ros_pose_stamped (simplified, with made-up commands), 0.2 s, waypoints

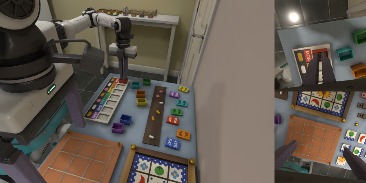R 318 -209 224, 0 0 -100, 0 -100 0, 128. L 314 334 45, -1 -8 -100, 99 -12 0, 9. Base. Camera 474 -357 504, -9 78 -62, 99 14 3
right_pose: {position: {x: 0.3179, y: -0.2086, z: 0.2236}, orientation: {x: -1.000, y: 0.000, z: 0.000, w: 0.000}}
right_gripper: {position: 0.1280}
left_pose: {position: {x: 0.3142, y: 0.3340, z: 0.0450}, orientation: {x: 0.746, y: 0.664, z: -0.028, w: 0.025}}
left_gripper: {position: 0.0086}
base: {forward: 0.0000, left: 0.0000, turn_left: 0.000}

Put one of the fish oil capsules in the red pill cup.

right_pose: {position: {x: 0.3176, y: -0.2087, z: 0.2238}, orientation: {x: -1.000, y: 0.000, z: 0.000, w: 0.000}}
left_pose: {position: {x: 0.3141, y: 0.3334, z: 0.0380}, orientation: {x: 0.747, y: 0.665, z: -0.011, w: 0.009}}
left_gripper: {position: 0.0078}
base: {forward: -0.0002, left: 0.0000, turn_left: 0.000}
